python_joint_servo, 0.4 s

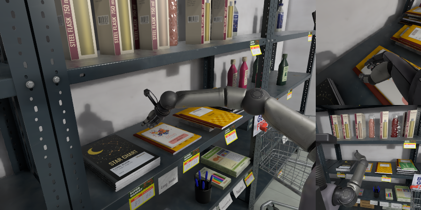R joints 115 13 57 54 88 56 -45, 738 -68 74, 59 47 -66, 37 -88 -29, 27, tips 12 20 104, 17 59 106, 3 59 105, -11 60 102. Torso joints 593. Base. Camera 57 502 459, 68 -65 -32, -70 -71 -5
arm.servo_j([2.013, 0.232, 0.994, 0.945, 1.535, 0.971, -0.791])
arm.gripper.move(0.027)
arm.move_thumb(0.012, 0.020, 0.104)
arm.move_index(0.017, 0.059, 0.106)
arm.move_middle(0.003, 0.059, 0.105)
arm.move_ring(-0.011, 0.060, 0.102)
torso.move(0.593)
base.move(0.000, 0.000, 0.000)

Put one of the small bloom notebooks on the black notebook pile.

arm.servo_j([1.827, 0.236, 1.086, 0.618, 1.607, 0.728, -1.472])
arm.move_thumb(0.013, 0.020, 0.104)
